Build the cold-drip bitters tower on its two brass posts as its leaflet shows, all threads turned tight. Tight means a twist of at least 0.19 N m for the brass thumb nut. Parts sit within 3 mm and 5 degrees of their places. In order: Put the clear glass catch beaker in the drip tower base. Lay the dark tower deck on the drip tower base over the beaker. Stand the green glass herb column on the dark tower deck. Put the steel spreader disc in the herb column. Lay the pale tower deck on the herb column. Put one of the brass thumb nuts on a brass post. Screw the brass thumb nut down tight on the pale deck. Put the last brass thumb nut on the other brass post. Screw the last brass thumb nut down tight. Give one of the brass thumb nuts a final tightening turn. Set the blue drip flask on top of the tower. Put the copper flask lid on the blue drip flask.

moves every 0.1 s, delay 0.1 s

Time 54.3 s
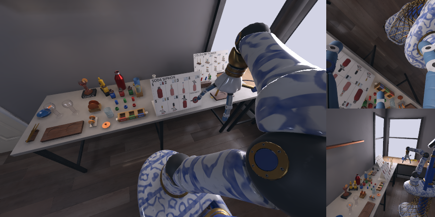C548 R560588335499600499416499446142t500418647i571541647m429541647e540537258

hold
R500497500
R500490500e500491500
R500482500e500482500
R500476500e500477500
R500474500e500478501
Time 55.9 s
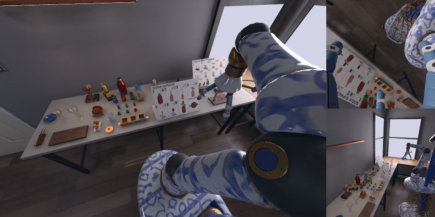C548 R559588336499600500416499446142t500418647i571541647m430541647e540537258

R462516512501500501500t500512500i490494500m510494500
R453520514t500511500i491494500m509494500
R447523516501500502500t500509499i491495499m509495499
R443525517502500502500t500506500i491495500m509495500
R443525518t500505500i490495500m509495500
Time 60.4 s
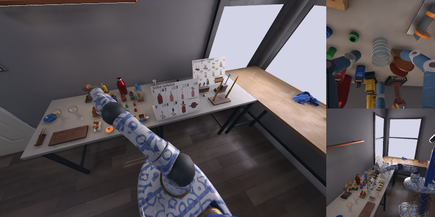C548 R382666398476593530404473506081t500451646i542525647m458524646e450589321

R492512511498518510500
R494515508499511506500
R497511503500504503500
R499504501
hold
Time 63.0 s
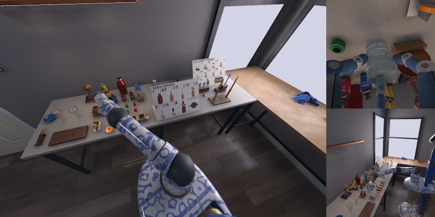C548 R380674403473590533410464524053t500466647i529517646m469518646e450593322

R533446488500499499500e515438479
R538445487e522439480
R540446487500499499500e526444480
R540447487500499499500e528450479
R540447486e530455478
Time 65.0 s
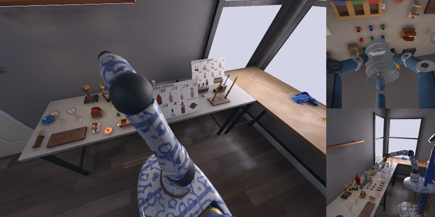C548 R423610387473591532409465521053t500466647i529516646m469518646e483542298

B526464483
B530457479
B534452476
B537447474
B539444473
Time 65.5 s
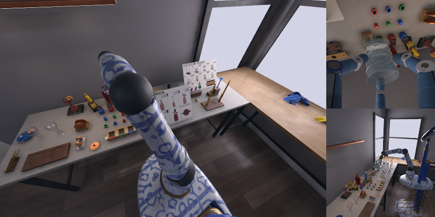C548 R423611387472591532409465521053t500466647i529516646m469518646e482542298

B540442472
B541442472
B541442472
B539445473
B537447474
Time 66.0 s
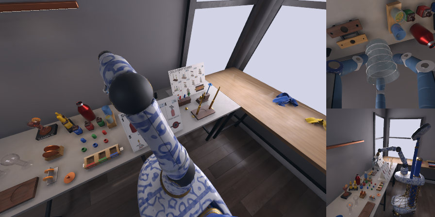C548 R423611387472591532409465521053t500466647i529516646m469518646e482542298

B534452476
B530458480
B525465483
B519473487
B514481490
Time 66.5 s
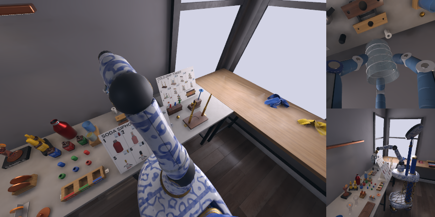C548 R423611387472591532409465521053t500466647i529516646m469518646e481542296

B508489494
hold
hold
hold
hold
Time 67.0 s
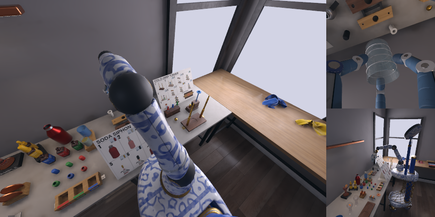C548 R423611387472591532409465521053t500466647i529516646m469518646e482542298

hold
hold
hold
hold
R513501502500500501500
R528503504
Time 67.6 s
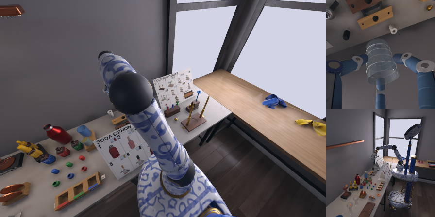C548 R425611387472591532409465521053t500466647i529516646m469518646e484541298

R545504507501501502500
R555505508501501503500
R562507508500501503500
R565508508500501503500
R566508508500501503500
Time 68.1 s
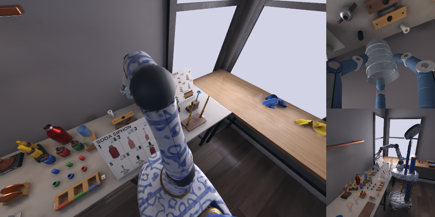C548 R452614391468589533411459522053t500466647i529516646m469518646e498536296

R565508507500501502500t500509497i489495497m509493497
R565508506499502502500
R565509505499502502500
R566508504499502502500
R566509503
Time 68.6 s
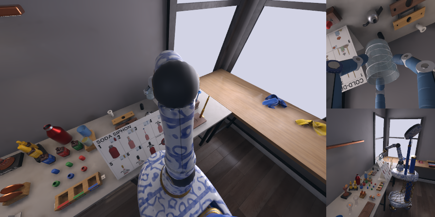C548 R483618394464587534414455524053t500466646i529517646m468517646e506535296

R564509503499502501500i490493497m511495497
R564509502e505505517
R565509501498502500500
R565510500498502500500
R565511498498502500500
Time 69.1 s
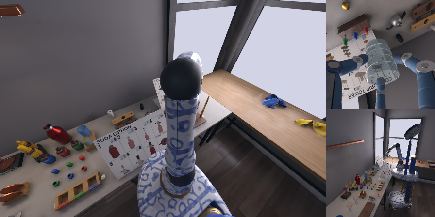C548 R517623395464587533416454528053t500466646i529517647m469518646e511536304

R564511497498502500500
R564513496498502499500
R563516495498502499500
R561521494499501498500
R557526492499500498500
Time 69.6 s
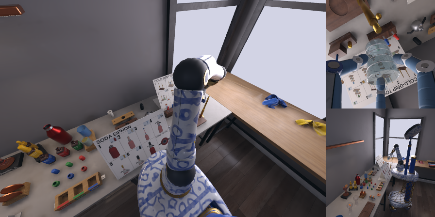C548 R553631393465588531416455532053t500466646i529517647m469518646e522544320

R545533490500499497500
R532539487501498495500e513514517
R514546485502497494500
R502552484503496493500
R497556486503496494500
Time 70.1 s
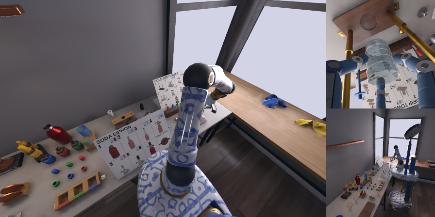C548 R567653387470590532412461527053t500466646i529517647m469518646e529551329

R497554490501497496500
R499544494e507517517
R499531497500499498500
R500516499
R500505500
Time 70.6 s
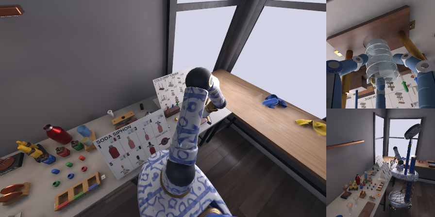C548 R566673384473591532409465523053t500466646i529517647m469518646e533559336

hold
Rm509493498
hold
hold
R500504502
R501509504499500500500
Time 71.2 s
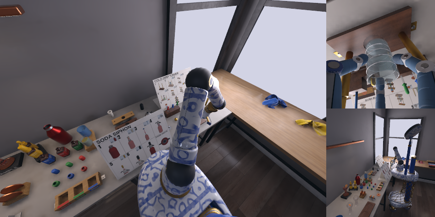C548 R566673384473591532409465523053t500466646i529517647m468518646e533559336

R501512505498500500500
R501510504m511494497
R501508502
R501506500
R500504500
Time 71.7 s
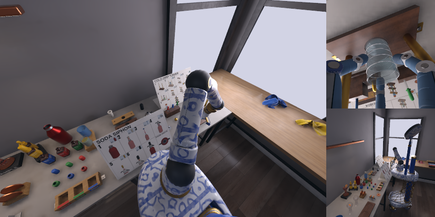C548 R567679386473591530409465524053t500466646i529517647m468518646e534563339

hold
hold
hold
R500500499499500500500t500505499i495497499m505497499
Rt500501500i499500500m501500500
Rt500499500i501500500m499500500
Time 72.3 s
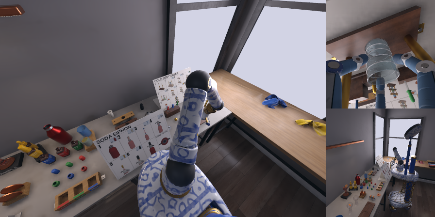C548 R567680385473592530409466524054t500466646i530517647m468518646e534563339

Rt500498500i501501500m499501500
Rt500498500i502501500m498501500
Rt500497500i502501500m498501500
Rt500495500i505503500m496502500
Rm497501500
Rt500497500
hold
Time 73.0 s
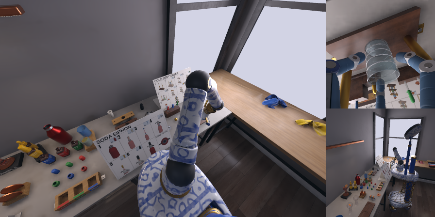C548 R567680385473592530409466524067t500459647i536521647m464520647e534563340

R500495500
R502486498
R503477496
R504473496
R503474496
R503477497
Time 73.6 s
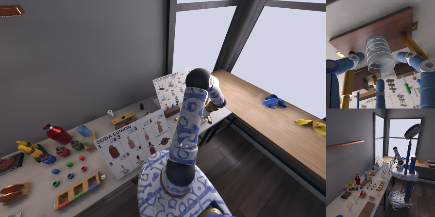C548 R568672384473592530409466524067t500458647i536521647m463520647e533559336

R502483498500500500500e494493494
R501492499
hold
hold
hold
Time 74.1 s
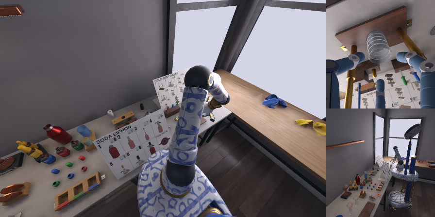C548 R569665383473592530409466524067t500458647i536521647m463520647e531555333

R500486498500500499500t500494500i505503500m496503500
R500471495500499498500t500489500i510505500m491506500
R498455489500498497500t500485500i514508500m487508500
R496447484499497496500t500486500i513507499m487508500
R492443481498497494500
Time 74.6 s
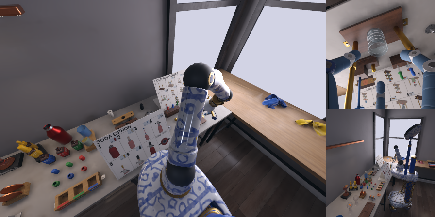C548 R568651380476592530408469522092t500445647i547527647m453527647e526546322

R484444481497496494500
R469449486496495493500
R455456492495495493500
R445464498495496493500
R439470502494496493500
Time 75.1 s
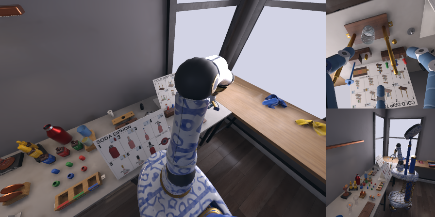C548 R554626373486596523403482517106t500439647i553530646m447531647e517534296

R436476505494496494500
R434480507494495495500
R434486507494496495500
R434492506495496496500
R432500504495496497500
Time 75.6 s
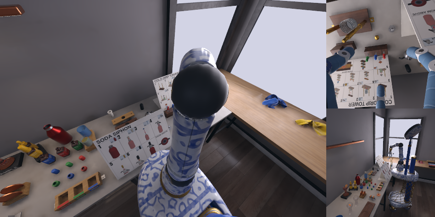C548 R521616375496599512401494511106t500439647i553530646m447531647e514533289

R432507502496496498500
R435514501496496498500e474505514
R436519500497496498500e470507515
R437524499497496499500
R439529498498496500500
